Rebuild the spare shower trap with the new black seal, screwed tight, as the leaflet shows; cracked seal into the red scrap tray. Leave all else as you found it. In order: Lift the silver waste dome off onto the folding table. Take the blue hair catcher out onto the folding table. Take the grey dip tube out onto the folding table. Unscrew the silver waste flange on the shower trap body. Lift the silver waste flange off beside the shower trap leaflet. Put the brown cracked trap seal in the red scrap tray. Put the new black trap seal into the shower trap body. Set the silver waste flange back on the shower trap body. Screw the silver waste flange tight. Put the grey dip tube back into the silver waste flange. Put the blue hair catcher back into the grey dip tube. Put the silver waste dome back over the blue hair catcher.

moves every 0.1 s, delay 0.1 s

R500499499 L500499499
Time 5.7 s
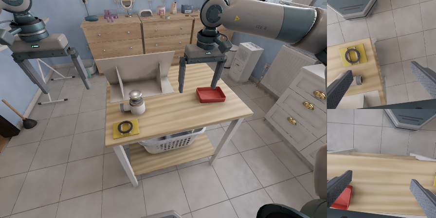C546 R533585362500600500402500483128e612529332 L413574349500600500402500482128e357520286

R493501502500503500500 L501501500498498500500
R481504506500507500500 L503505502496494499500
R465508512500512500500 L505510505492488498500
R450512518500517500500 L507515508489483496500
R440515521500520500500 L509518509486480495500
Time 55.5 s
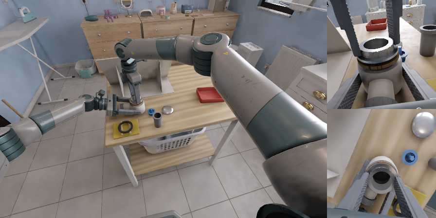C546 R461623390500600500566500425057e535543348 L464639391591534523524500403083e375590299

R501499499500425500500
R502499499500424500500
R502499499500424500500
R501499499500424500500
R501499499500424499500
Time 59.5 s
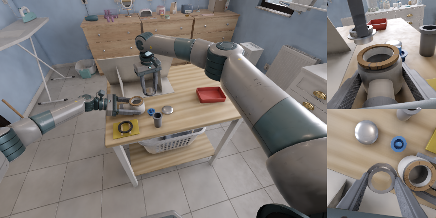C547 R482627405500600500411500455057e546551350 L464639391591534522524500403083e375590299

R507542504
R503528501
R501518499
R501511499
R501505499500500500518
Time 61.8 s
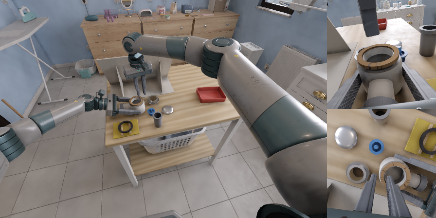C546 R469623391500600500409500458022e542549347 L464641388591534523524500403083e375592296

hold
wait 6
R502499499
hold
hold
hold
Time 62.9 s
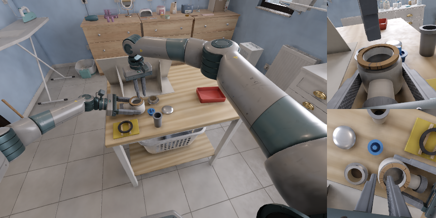C546 R469623391500600500409500458022e542549346 L464641388591534523524500403083e375592296

R501506500
R501514500
R501518499
R501516499
R501509499
hold
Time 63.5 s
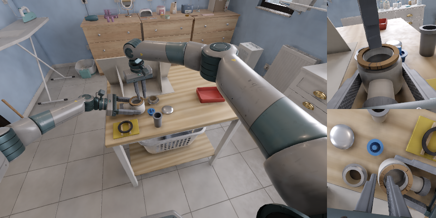C546 R469628391500600500409500458022e541552346 L464641388591534523524500403083e375592296

hold
hold
R501499499500500500478
hold
hold
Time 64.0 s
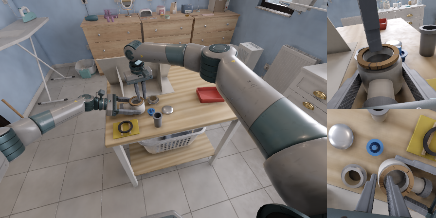C546 R468629391500600500409500458010e541552346 L464641388591534523524500403083e375592296

R501500499
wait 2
R501487499
R504475500
R518469503500502501500
R536472506500505501500
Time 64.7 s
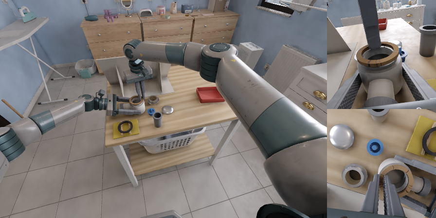C546 R469625391500600500409500458010e542550347 L464641388591534523524500403083e375592296

R553484510500507500500
R565496513500509500500
R569504514500509500500
R571508515500509500500
R571509514500509500500
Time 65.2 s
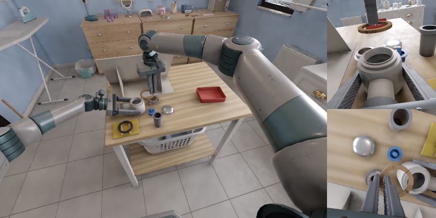C546 R489621395500600501406500467010e563548347 L464641388591534523524500403083e375592296

R572509514499510500500
R571509514499510500500
R571510514499510500500
R571510515500509499500e543504489
R571510515500509499500
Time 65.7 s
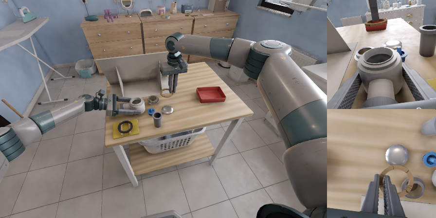C546 R517625401499600500402499479010e583550344 L464641388591534523524500403083e375592296

R571509515501509499500
R571509514500510500500
R571509514501510500500
R571509515500510500500
R571509515500509499500
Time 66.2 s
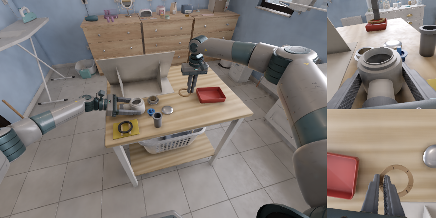C546 R544627410499600500400499492010e598550342 L464640391591534522524500403083e375590299

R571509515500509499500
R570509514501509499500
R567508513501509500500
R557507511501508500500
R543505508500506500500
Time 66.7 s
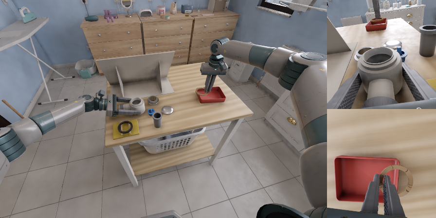C546 R571631416500600500400500504010e607553338 L464640391591534522524500403083e375590299

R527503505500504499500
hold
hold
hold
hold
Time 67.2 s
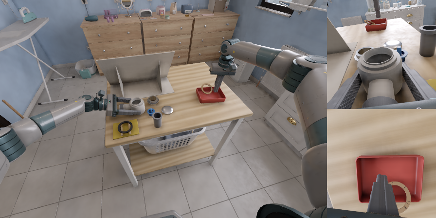C546 R580633417500600500400500508000e608554337 L464640391591534522524500403083e375590299

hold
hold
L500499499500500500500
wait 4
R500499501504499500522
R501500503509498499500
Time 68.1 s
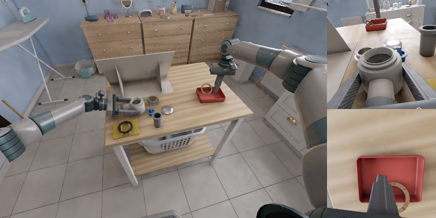C547 R580633418500600501400500508000e608553337 L464639391591534522524500403083e375590299

R501501506516496499500
R501501507520495499500
R500501508523494500500
R499500509524494500500
R499500509525494501500
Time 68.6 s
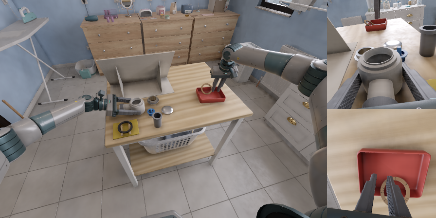C547 R581633421501597525400501502022e620554329 L464639391591534522524500403083e375590299

R498499509525494501500
R498499509525494501500
R498499509525494502500
R498498509525494502500
R498498507524494502500
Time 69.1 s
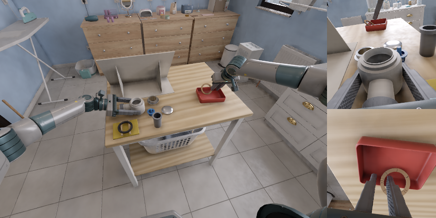C546 R581634425498583555400500495022e630558320 L464639391591534522524500403083e375590299

R497497506520495502500
R497497504516495502500
hold
R498498500506498501500
hold
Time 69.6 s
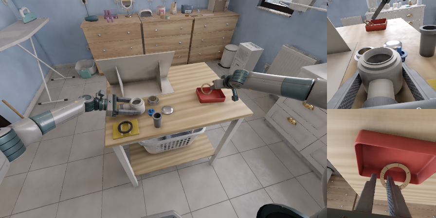C546 R580633427492570571401500489022e635562314 L464640391591534522524500403083e375590299

hold
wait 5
R498498499
hold
R498498499
hold
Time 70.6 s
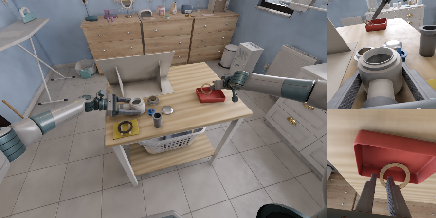C546 R579633427492570571401500489022e635562314 L464640391591534522524500403083e375590299

hold
R499503502497501500500
R498506506494502499500
R498509509492503499500
R496509510491503499500
R498509509
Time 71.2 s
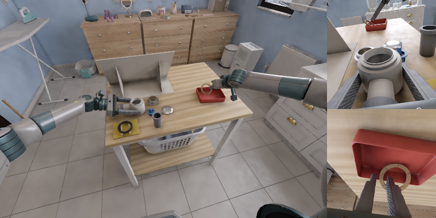C546 R579635429494574567400500491022e631562318 L464640391591534522524500403083e375590299

R498509507
R499506504
hold
R499500500
hold
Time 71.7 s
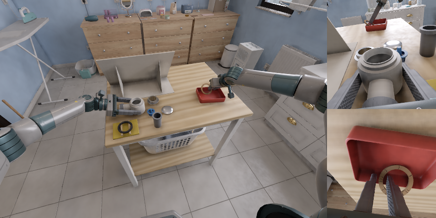C547 R579638432495577564400500493022e629562321 L464639391591534522524500403083e375590299

R499499499500500500478
hold
hold
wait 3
R500497495495500499500
R501495489490500499500
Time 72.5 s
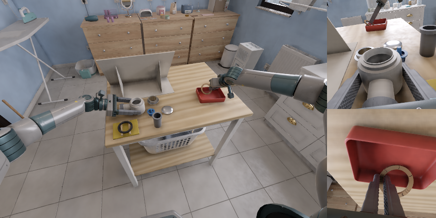C546 R579638432495577564400500493010e628562321 L464640391591534522524500403083e375590299

R502493483484500498500e491483510
R502493479480500498500e487481514
R501497480476500498500
R500501483475500498500
R500505487474500498500
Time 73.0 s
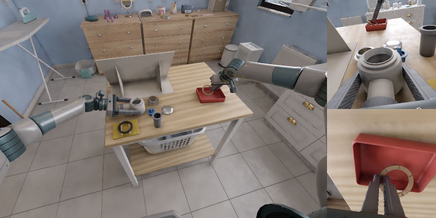C546 R580637426497589545400500493010e624556326 L464640391591534523524500403083e375590299

R500507488474500498500
R500508489474500498500
R500507489475500497500
R499506490479500498500
R499506492483500498500
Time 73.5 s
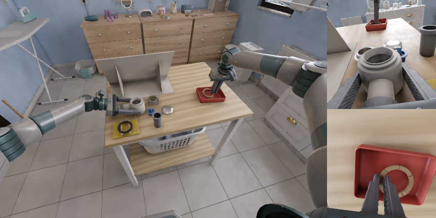C547 R580640422499599512400500493010e609556336 L464639391591534522524500403083e375590299

R499507494
R500509496
hold
R500504498500500500512
R500501499500500500500
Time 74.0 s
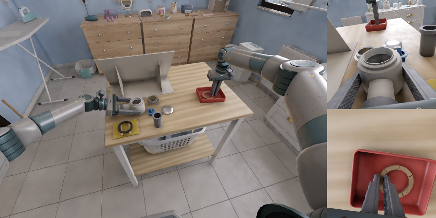C547 R580644420500600500400500493011e603558339 L464639391591534522524500403083e375590299

hold
hold
hold
hold
R499485499
R497470497
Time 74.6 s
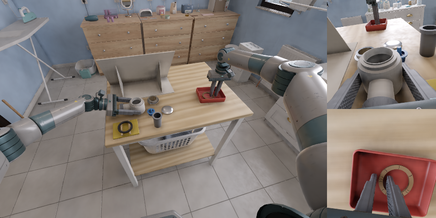C547 R580644420500600500400500493022e602558339 L464639391591534522524500403083e375590299

R487458492500499500500
R473456485500498500500
R456466476500496500500
R443478470500495500500
R435488466500494500500
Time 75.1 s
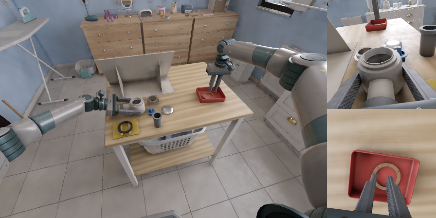C547 R571631416500600500400500490022e606551338 L464639391591534522524500403083e375590299

R432492464499494500500e488493507
R431494463499494500500e481492509
R430494463499495500500
R430495463499495501500
R431495463500495501500
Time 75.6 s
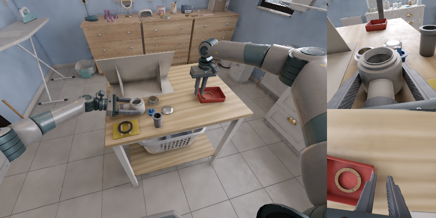C547 R545628403501600500401501483022e601548341 L464640391591534522524500403083e375590299

R431495463500494501500
R431495463500494500500
R430495463499494500500
R430495463499494500500
R431495464499494501500
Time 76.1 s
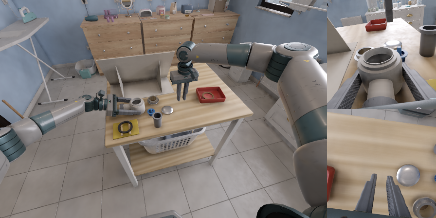C547 R518627390501600500403501475022e588547345 L464639391591534522524500403083e375590299

R431495464500494501500e451498512
R431495463500494501500e450496510
R431495463500494500500
R431495463500495500500
R431495464500495500500
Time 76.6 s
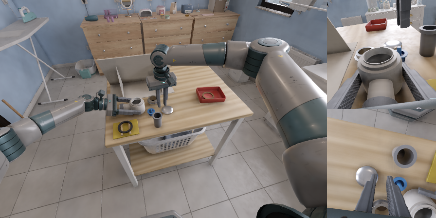C546 R492625376500600500405500468022e569545350 L464639391591534522524500403083e375590299

R432496464500495501500
R433499464500494501500
R436510466500494501500
R443522469500495500500
R458530477
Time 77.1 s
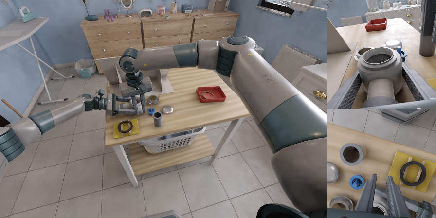C546 R465627360500600500408500461022e546549347 L464641388591534523524500403083e375592296

R475532486500498500500
R489523493500499501500
hold
hold
hold
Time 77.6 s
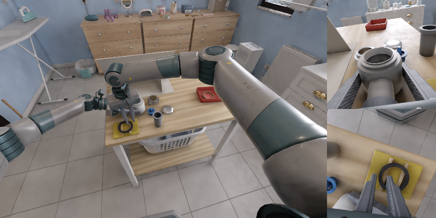C546 R456637356500600500409500459022e540554346 L464641388591534523524500403083e375592296

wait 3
R502499499
R502499500
hold
R502499500
hold
hold
R502507500
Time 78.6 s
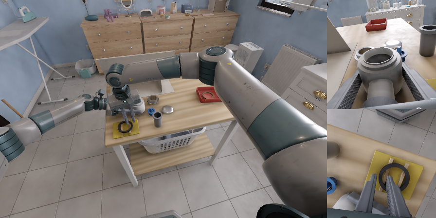C546 R457637356500600500409500459022e540554346 L464641388591534523524500403083e375592296

R502514501
R502518501
R501516500
R501510499
hold
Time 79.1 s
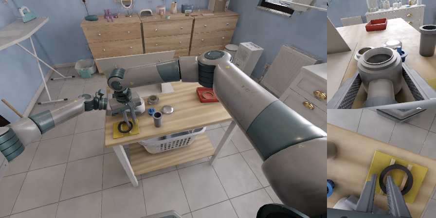C546 R457643356500600500409500459022e540558346 L464641388591534523524500403083e375592296

hold
hold
R501499499500500500478
hold
hold
hold
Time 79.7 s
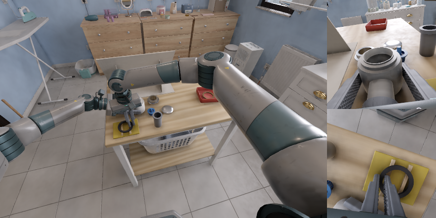C546 R457643356500600500409500459010e540558346 L464641388591534523524500403083e375592296

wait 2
R501485500
R503470501
R507451505500499500500
R514442510500498500500
R527448523500496500500
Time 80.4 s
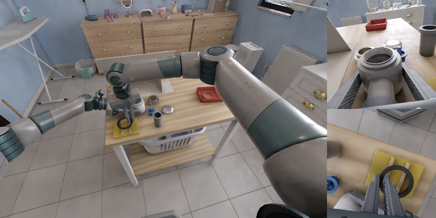C546 R458632358500600500409500458010e542551346 L464641388591534523524500403083e375592296

R536462537500494500500
R537477552500492500500
R529486563500491500500
R514490569500490500500
R501495569500491500500
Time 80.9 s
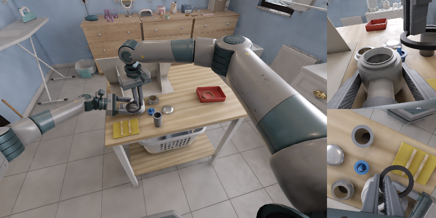C546 R469621377500600499414499449010e549547347 L464641388591534523524500403083e374592296

R495504554501493500500
R495514535
R497515517502497500500
hold
hold
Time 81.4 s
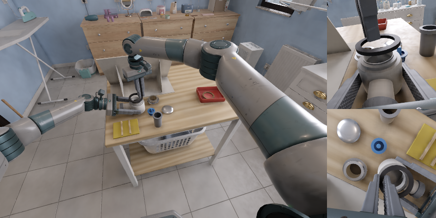C546 R468625391500600499418500443010e540550346 L464641388591534523524500403083e375592296

hold
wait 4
R500499499
hold
hold
hold
